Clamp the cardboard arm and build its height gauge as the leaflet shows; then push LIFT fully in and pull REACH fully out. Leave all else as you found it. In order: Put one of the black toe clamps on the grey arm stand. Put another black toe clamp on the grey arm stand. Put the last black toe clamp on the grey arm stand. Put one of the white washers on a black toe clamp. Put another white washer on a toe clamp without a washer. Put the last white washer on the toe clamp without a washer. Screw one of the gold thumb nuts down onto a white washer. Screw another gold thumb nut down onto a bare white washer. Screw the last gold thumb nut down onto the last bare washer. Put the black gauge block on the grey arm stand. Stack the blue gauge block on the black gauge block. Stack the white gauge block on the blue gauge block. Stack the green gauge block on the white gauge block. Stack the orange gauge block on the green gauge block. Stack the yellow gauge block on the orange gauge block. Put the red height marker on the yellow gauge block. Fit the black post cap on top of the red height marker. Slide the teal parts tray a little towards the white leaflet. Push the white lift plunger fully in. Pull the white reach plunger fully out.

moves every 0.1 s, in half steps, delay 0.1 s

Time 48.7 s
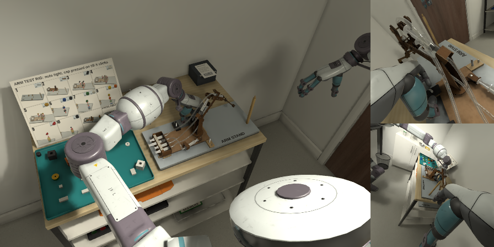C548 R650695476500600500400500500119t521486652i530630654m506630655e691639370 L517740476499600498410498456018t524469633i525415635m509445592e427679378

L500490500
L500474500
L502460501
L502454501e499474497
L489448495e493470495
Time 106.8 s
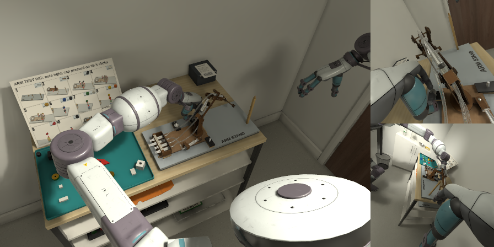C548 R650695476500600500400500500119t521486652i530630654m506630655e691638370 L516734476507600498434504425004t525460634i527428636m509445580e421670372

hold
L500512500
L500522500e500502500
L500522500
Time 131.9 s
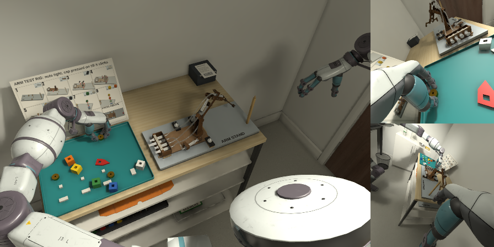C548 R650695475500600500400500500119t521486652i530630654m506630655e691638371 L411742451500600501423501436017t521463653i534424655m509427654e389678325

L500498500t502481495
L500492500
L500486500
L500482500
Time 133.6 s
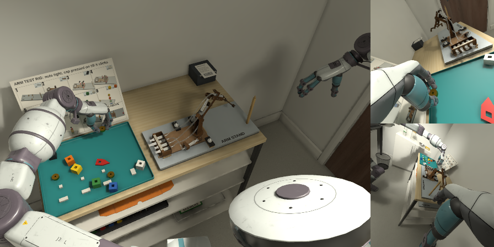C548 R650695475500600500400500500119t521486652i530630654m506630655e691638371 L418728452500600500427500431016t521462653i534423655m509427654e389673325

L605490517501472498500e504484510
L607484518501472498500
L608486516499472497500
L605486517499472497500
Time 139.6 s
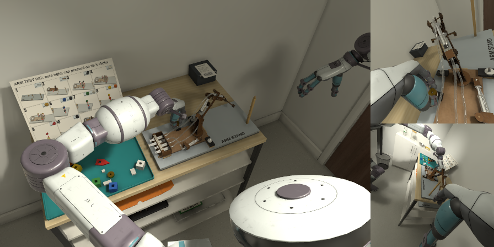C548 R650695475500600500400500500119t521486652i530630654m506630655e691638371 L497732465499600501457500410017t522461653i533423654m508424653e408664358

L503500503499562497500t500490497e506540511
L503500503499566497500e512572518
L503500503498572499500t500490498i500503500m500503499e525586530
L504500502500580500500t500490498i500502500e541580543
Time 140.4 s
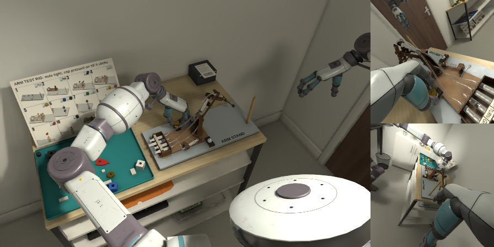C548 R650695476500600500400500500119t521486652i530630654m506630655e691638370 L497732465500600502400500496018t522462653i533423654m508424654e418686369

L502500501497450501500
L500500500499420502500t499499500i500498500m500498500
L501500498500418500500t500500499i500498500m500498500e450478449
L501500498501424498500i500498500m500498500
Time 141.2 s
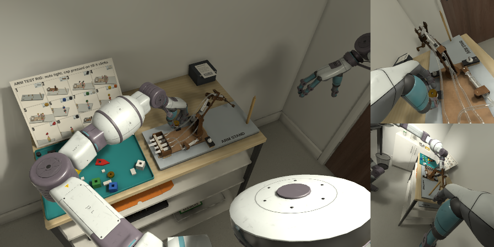C548 R650695476500600500400500500119t521486652i530630654m506630655e691638370 L497732465500600500434500425025t522466653i533420654m508421654e408680358

L501500498502428501500e503514503
L500500500502428501500t500501501i500500501m501501501
L499500502502444501500t499501501i500503501
L501498503501472503500t500494499i500502500m500503499
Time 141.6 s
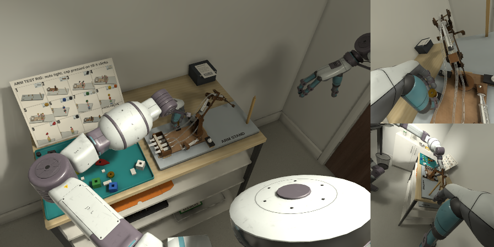C548 R650695475500600500400500500119t521486652i530630654m506630655e691639370 L497732465501600500482500402025t522466653i534420654m509421654e408681359

L500500500501520503500t499498500m500501500
L500500500502560501500t500496500i500501500e484492481
L498500499500572500500t500495499i500503499m500503499
L497498501500572500500t501487496i499507498m500507497e494496493
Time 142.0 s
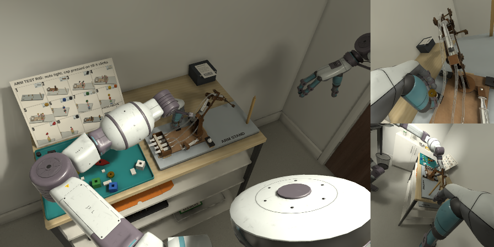C548 R650695476500600500400500500119t521486652i530630654m506630655e691638370 L498732465500600501473501404022t522465653i534422654m509422655e408680358

L499500502501570498500t501484496i499508498m499508497
L501500503501570498500t500486496
L501498503499570497500t500487497m500506498
L501500503498572499500t499488497i499505498m500504498
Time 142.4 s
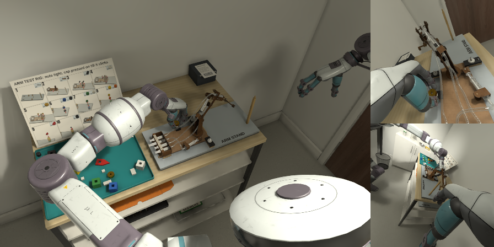C548 R650695476500600500400500500119t521486652i530630654m506630655e691638370 L497732465499600501428501431018t523463653i534424654m508425654e408682358

L501500503500578500500t499490498i499504499e544548544
L501500503500588500500t499491498m500503499
L501500503498578499500t499495499i500502500m500501500
L504498502498550499500t500500499i500501500m500501500
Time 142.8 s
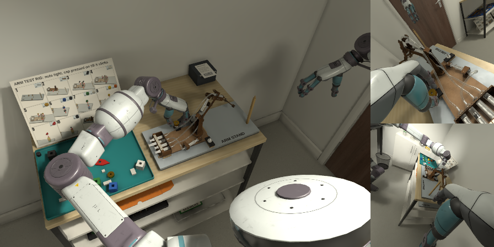C548 R650695475500600500400500500119t521486652i530630654m506630655e691638370 L497732465500600502402500482019t523463653i533424654m509425654e416690366

L504500502497526501500t500501500i500500499m500499500
Li500499500
Lt499500500m500498500
L500498500500500500500i500498500m500498500
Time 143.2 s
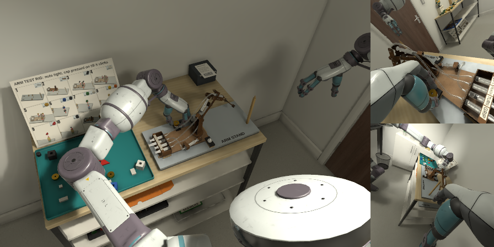C548 R650695476500600500400500500119t521486652i530630654m506630655e691638370 L498732465500600501400500507022t524466653i534423654m509424654e422691372

Lt499501500i500498500m500498500
L499500502500478500500
L499502502500440500500m500499500
L498500499500418500500t500500499e443490444
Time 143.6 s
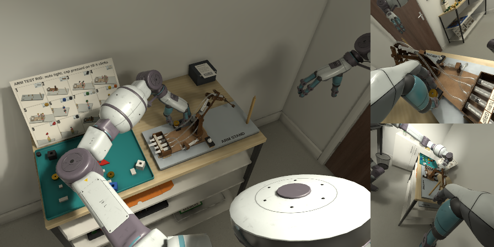C548 R650695476500600500400500500119t521486652i530630654m506630655e691638370 L498732466500600501400500494025t523467653i534421654m509422654e421691371

L499498497501416498500
L501498498503420499500i500498500m500498500
L500502500503424499500t499499500m500497500e464478461
L500500500503428499500
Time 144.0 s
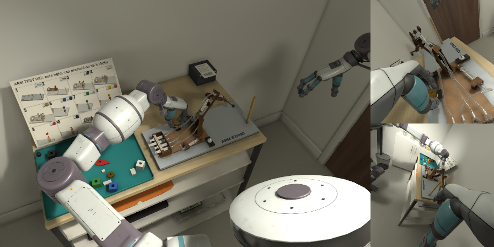C548 R650695475500600500400500500119t521486652i530630654m506630655e691638371 L497732465500600500422500437026t523467652i534420655m509420654e411688361

L501500498503430499500t499499501i500499500
L499500497502428501500
L501500498502426501500t500498500
L502500501502430501500t499497500i500502500m500502500e511490515
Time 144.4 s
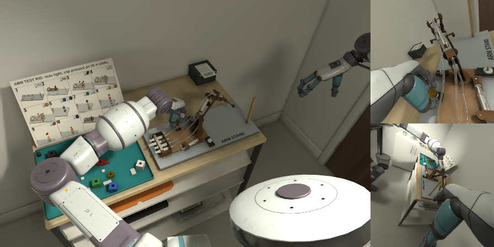C548 R650695475500600500400500500119t521486652i530630654m506630655e691638371 L497732465500600500466500406027t522466653i534419655m509418654e408685357

L502500501502450501500m500501500
L500500500501482503500t500491498i499504499m500503499
L500502500499530502500t502480494i499509497m500508497
L500500500500564500500t503473491i498512496m499512495
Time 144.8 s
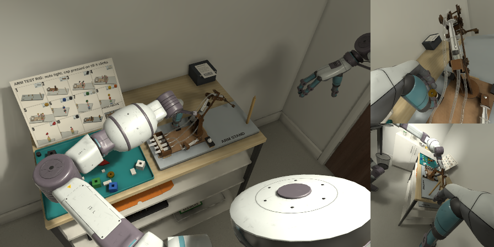C548 R650695476500600500400500500119t521486652i530630654m506630655e691638371 L498732465500600501490501401022t520464653i533422654m509421654e409684360

L497498503500574500500
L498498504500574500500t502479493i499507498m500507497
L500498504501574498500t501480494e506506507
L500498504501574498500m500506498
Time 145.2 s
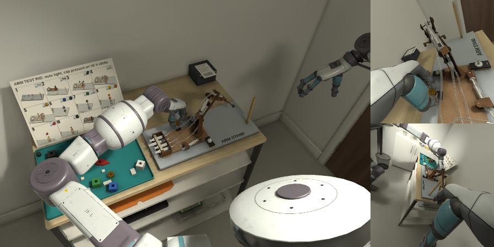C548 R650695475500600500400500500119t521486652i530630654m506630655e691638370 L497733465499600501440500420016t523461652i533424653m508424653e408685357

L502498505501574498500t501481494i499506498
L503498503499576497500t500483495i499505499m500505498
L503498503498586499500t500485496e554538553
L505498504498588499500t500489497i499503499m500503499
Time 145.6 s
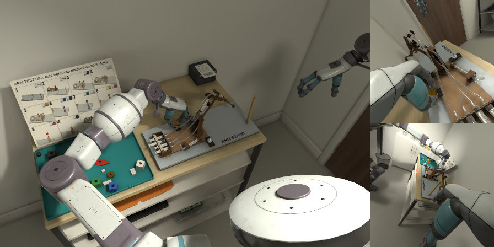C548 R650695475500600500400500500119t521486652i530630654m506630655e691638370 L497732465500600501406501465017t523461653i533423654m509423653e412689362

L506500502498566499500t500496499i500502499m500501499
L506498502t499500500i500500499m499500500
L504498502499476502500t499500500m500499500
L502500501499432502500t499500499i500499500m500498500
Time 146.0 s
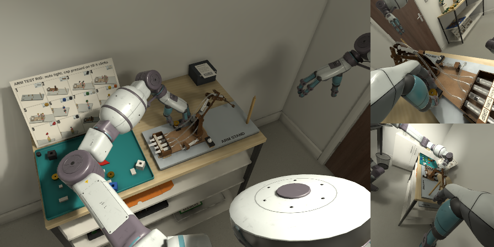C548 R650695476500600500400500500119t521486652i530630654m506630655e691638371 L497732465501600501400501500020t525464653i534423653m508424653e421693371

L500500500500416500500t499499499i500498500e445486445
L500500500501418498500
L501500498503422499500i500499500
L503500499503426499500t501497499
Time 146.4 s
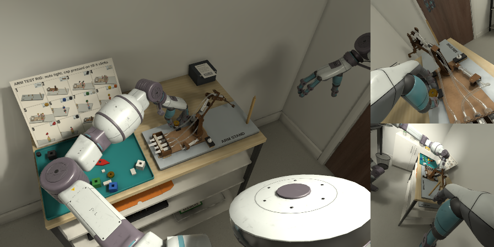C548 R650695475500600500400500500119t521486652i530630654m506630655e691638370 L497732465500600500418500443023t522465653i534422653m509422653e412691362

L503500499503428499500i500501500e482480482
L501500498503430499500t502497499
L501498498502428501500
L502500501500426500500t500500501i500496502m501497502
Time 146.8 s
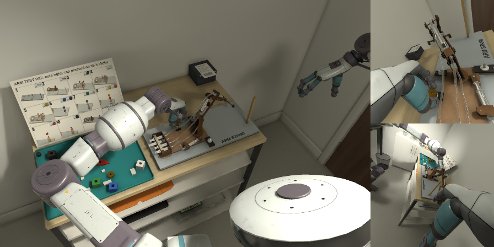C548 R650695475500600500400500500119t521486652i530630654m506630655e691638371 L497732465501600500459501409022t523465652i534422653m509422653e408687357

L502500501502440501500t499502501m501501502
L500500500501464503500t499494499i499500500m500501500e510496513
L500502500501506503500t501480495i499509498m499508497
L500502500499550502500t502470490i498515495m499512494
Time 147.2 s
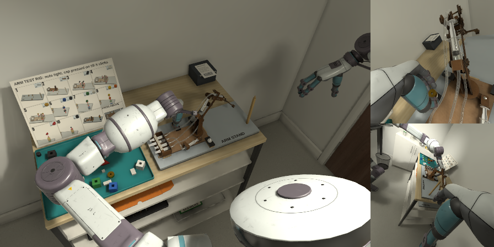C548 R650695476500600500400500500119t521486652i530630654m506630655e691638370 L498732465501600501493501400023t522465653i533420654m509422654e410687360

L497500501500572500500t502473491i499511497m499511496
L498500504500576500500t501476492e494498493
L500500504500574500500t501478493i499507498m500509497
L500500504501572498500t500480494
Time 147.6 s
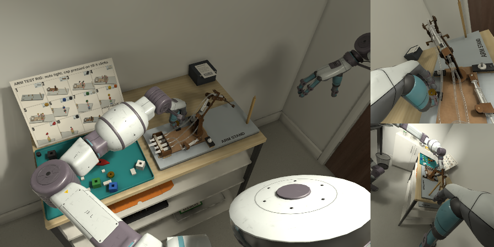C548 R650695475500600500400500500119t521486652i530630654m506630655e691638370 L497732465499600501445500416017t524461653i533425653m508424653e408687357

L500500504499574497500t500481494i499505498m500507497
L500500504498576499500t499484495i500504499m500506498
L502500505500582500500t499487496i500503499m500505498e546530545
L503500503500590500500t498488497m500504499
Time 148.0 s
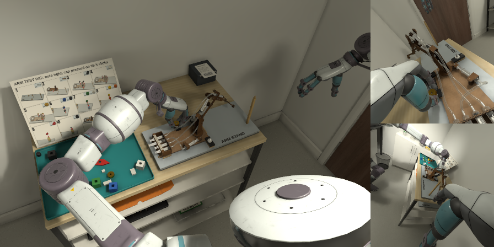C548 R650695475500600500400500500119t521486652i530630654m506630655e691638370 L497732465499600501409500458017t525462653i533424653m509424654e412690361

L503500503498578499500t499494498i499502499m500502499
L503500503498550499500t500499500i499500500m499500500
L503500503498504499500t499500500
L501500503497450501500t499500500i500499500m500499500
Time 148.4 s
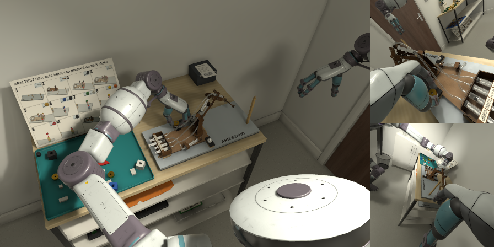C548 R650695476500600500400500500119t521486652i530630654m506630655e691638371 L497732465501600502400501502020t526464653i533424654m509424654e422695371

L500500500499420502500i500499500m500498500
L501500498501414498500t499500500i500498500
L501500498503418499500t500500499m500498500e454484453
L500500500503424499500
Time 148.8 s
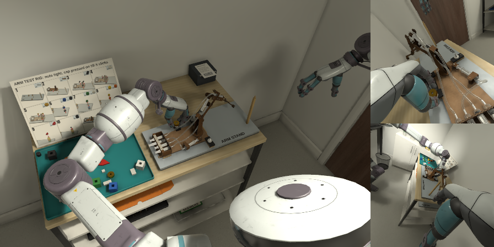C548 R650695475500600500400500500119t521486652i530630654m506630655e691638370 L497733465500600500415500448023t524466653i533422654m509422654e414694363

L502498501503428499500
L501500498503430499500t501498500i500501500e485484485
L501500498502428501500t501498500
L500500500502424501500
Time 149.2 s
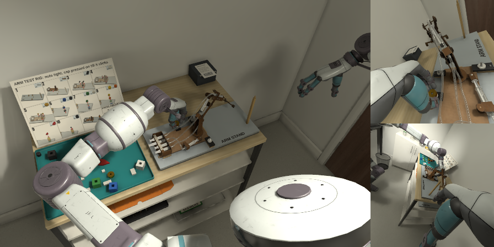C548 R650695476500600500400500500119t521486652i530630654m506630655e691638370 L497732465500600500454500411024t524466653i533422654m509421654e408690357

L500500500502432501500t497501500i501499501m500501501
L500500500502454501500t498497499
L502500501499476502500t499485496i500505499m500506498
Lt502473492i498512496m500511495
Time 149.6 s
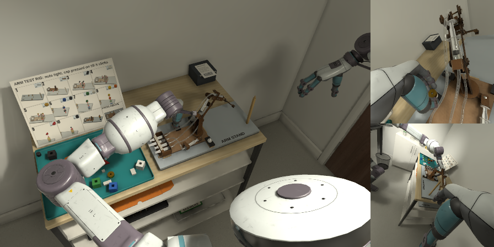C548 R650695476500600500400500500119t521486652i530630654m506630655e691638371 L497732465501600501495501400024t522466653i534421655m509422654e410690359

Lt503471491i498512496m499511495
Lt503474492
Lt502476492i499508497m499509496
L498500504502516501500t502478494i499507498m500508497
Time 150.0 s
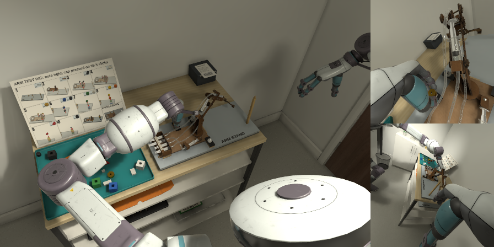C548 R650695475500600500400500500119t521486652i530630654m506630655e691638370 L498733465501600500497500400017t522462652i533425653m508424653e411691360

L499500502500546500500t502480494e485492483
L499500502500570500500t501482495i499506499m500507498
L498500504500576500500t501484496i499506499m500506498
L498500504501574498500t501486496i499505499
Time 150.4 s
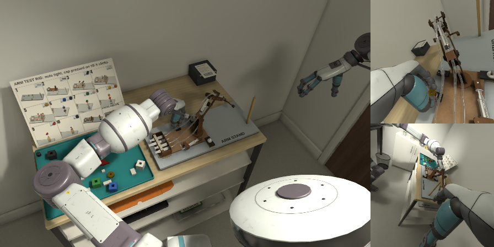C548 R650695475500600500400500500119t521486652i530630654m506630655e691638371 L497732465500600501461500408018t522462653i533425654m508424654e409689358

L500502504501574498500t501487497i500504499m500505499
L500502504500574500500t500489498i500503499m500503499
L501502503498578499500t500490498i500502499e528510531
L503502503498584499500t499492498i499501499m500502499e543524544
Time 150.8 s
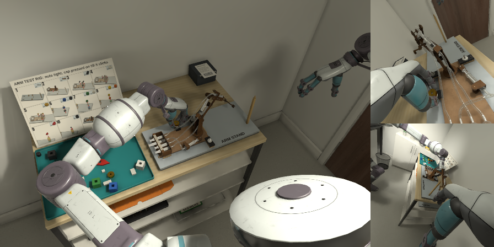C548 R650695475500600500400500500119t521486652i530630654m506630655e691638370 L497732465499600501419500442019t522464653i534424654m509424654e410692359

L503502503498590499500t499493498m500501499e561536557
L503502503498584499500t499496499i500501500m500501500
L503500503498558499500t500499500m500501500
L504500502498516499500t499500500i501500500m500499500
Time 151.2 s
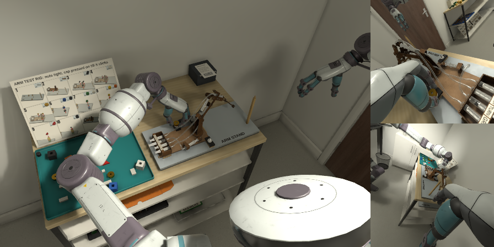C548 R650695476500600500400500500119t521486652i530630654m506630655e691638370 L497732465500600502400500498020t523464653i533423654m509424654e420697369

L502502501500460500500t499500500
L500502500500422500500t499500500i500499500m500498500e446496447
L499500497500414500500i500498500m500498500
L501498498501418498500t500502499i500497500m500497500
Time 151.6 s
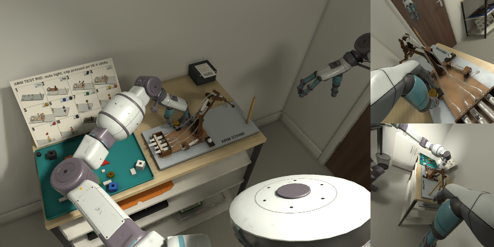C548 R650695476500600500400500500119t521486652i530630654m506630655e691638371 L497733465500600500406500465023t522466654i534423654m509422654e417697366

L502500501503424499500t500502500
L500502500503426499500e473484471
L498500499503428499500
L499500497502428501500
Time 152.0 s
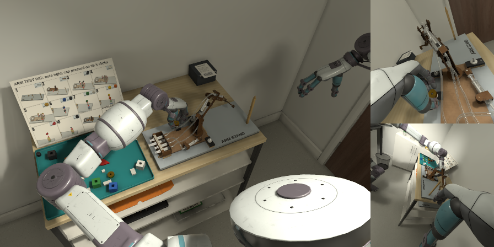C548 R650695476500600500400500500119t521486652i530630654m506630655e691638370 L497733465500600500441500419028t522468654i534420654m509420654e410694358

L501500498502426501500t500498499i500499500m500499500
L500498500502430501500t499495500i500501501m500501501e513496516
L500498500501450503500t499496499i499499500m500500501
L500498500501482503500t500489498i499503499m500504499
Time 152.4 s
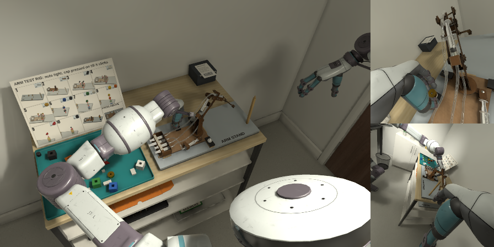C548 R650695476500600500400500500119t521486652i530630654m506630655e691638370 L497732465501600501489501401026t521466654i534420655m509420655e410693359

L500502500499530502500t502478494i498509497m500509496
L499502502499568502500t503473492i499512497m499512495
L498500504500578500500t503476493i499509498m499509497
L498500504501574498500t501479493i499507498m500507497e497498497
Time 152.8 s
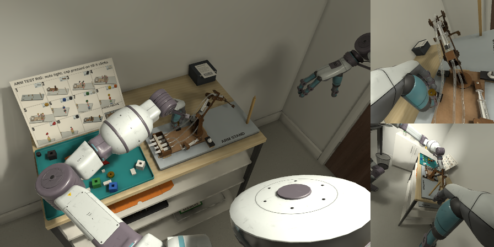C548 R650695475500600500400500500119t521486652i530630654m506630655e691638371 L497733465499600500462500407017t523462653i533425653m508424653e409693358

L500500504501572498500t500481494i499505498m500506498
L500500504501574498500t499484495i499504499m500504498
L502500505499578497500t499486496i499503499m500503499
L502500505498582499500t498488496
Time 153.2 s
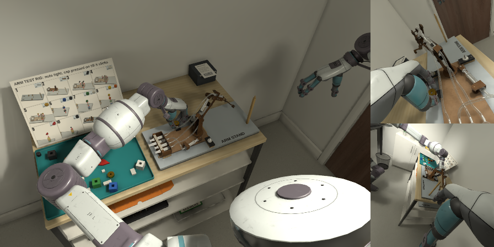C548 R650695475500600500400500500119t521486652i530630654m506630655e691638371 L497733465500600501419501441017t524461653i533424654m508424653e410694359

L505500504500588500500t498489497i500502499m501502499e552506556
L505500504500586500500t498492498
L505498504498560499500t500497500i500501500m500501500
L506498502498524499500t500499500i499500500m499500500
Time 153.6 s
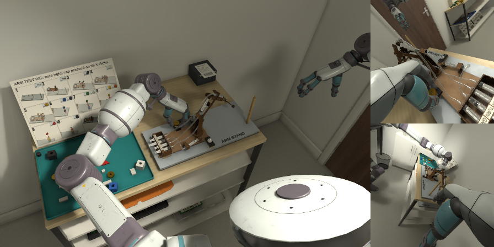C548 R650695476500600500400500500119t521486652i530630654m506630655e691638371 L497733465500600502400500497018t525463653i534424653m509424653e420696369

L504500502500472500500t499500500i499499500m499499500
L502500501499428502500t499499499i500498500m500498500e450492453
L500500500500414500500t499499499m500498500
L500500500501416498500i500498500m500498500
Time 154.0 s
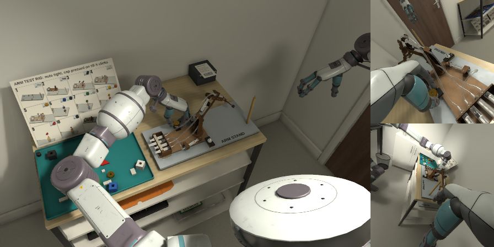C548 R650695476500600500400500500119t521486652i530630654m506630655e691638371 L497733465499600500405499468023t524466654i533422654m508423653e417695366

L503500499501422498500i500499500m500498500e464486461
L503498499503426499500
L500498500503428499500t501498499
L501500498503428499500e492490492
